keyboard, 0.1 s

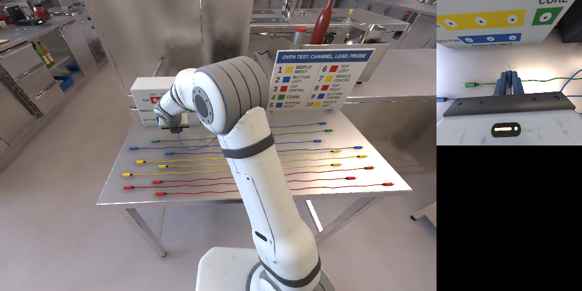R -181 528 618, -5 86 52, 100 0 10, 12. Base. Head 3 46. Camera 591, 0 72 70, 100 0 0

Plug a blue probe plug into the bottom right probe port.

> f3 w10 e1 x12
